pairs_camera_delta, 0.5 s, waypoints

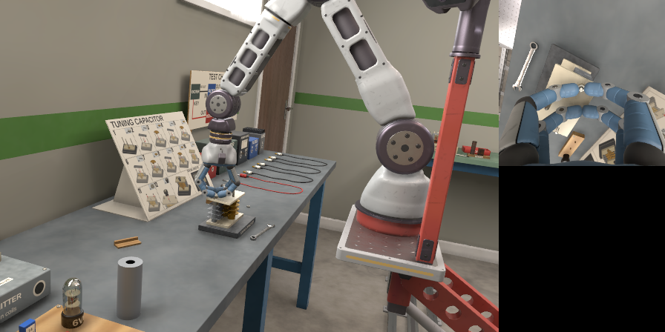R -93 82 1177, -10 97 22, -98 -6 -19, 6, tips 18 -11 130, 18 11 131, -18 7 130, -18 -7 130. Base. Camera 442, 9 -97 -22

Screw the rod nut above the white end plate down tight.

position x=-14 y=+2 z=-10 rotation rx=+6.0 ry=-54.7 rz=-12.6 grip=+13 thumb thumb_x=+0 thumb_y=-5 thumb_z=+0 index index_x=+0 index_y=+6 index_z=+0 middle middle_x=+0 middle_y=+8 middle_z=+0 ring ring_x=+0 ring_y=-8 ring_z=+0 | base forward=+0 left=+0 turn_left=+0.0
